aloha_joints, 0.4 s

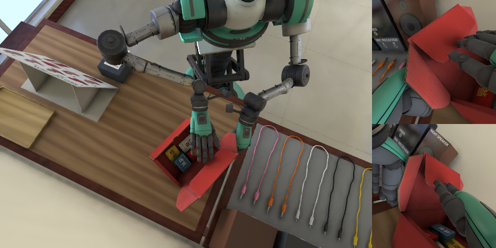R joints 107 75 -107 138 25 -68 86, 506 -223 112, 33 -4 -94, 94 -10 34, 24, tips 55 104 74, 28 138 102, 5 147 108, -18 145 98, -40 123 85. L joints 60 7 -56 98 23 -79 70, 538 -135 86, -1 -42 -91, -100 3 -1, 0, tips 15 -44 123, 21 -52 126, 4 -50 125, -13 -51 121, -28 -53 109. Torso joints 182. Base. Camera 720 -365 975, -32 9 -94, 19 98 3
[1.046, 0.130, -0.976, 1.707, 0.398, -1.382, 1.226, 0.00, 0.015, -0.044, 0.123, 0.021, -0.052, 0.126, 0.004, -0.050, 0.125, -0.013, -0.051, 0.121, -0.028, -0.053, 0.109, 1.874, 1.311, -1.872, 2.410, 0.429, -1.191, 1.506, 0.25, 0.055, 0.104, 0.074, 0.028, 0.138, 0.102, 0.005, 0.147, 0.108, -0.018, 0.145, 0.098, -0.040, 0.123, 0.085, 0.182, 0.000, 0.000, 0.000]

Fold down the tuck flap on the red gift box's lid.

[1.046, 0.128, -0.978, 1.703, 0.397, -1.382, 1.226, 0.00, 0.016, -0.053, 0.120, 0.020, -0.044, 0.123, 0.005, -0.047, 0.124, -0.013, -0.051, 0.121, -0.028, -0.053, 0.109, 1.992, 1.295, -1.851, 2.367, 0.874, -1.244, 1.318, 0.29, 0.055, 0.104, 0.074, 0.026, 0.141, 0.100, 0.004, 0.153, 0.102, -0.017, 0.144, 0.098, -0.040, 0.122, 0.085, 0.183, 0.000, 0.000, 0.000]
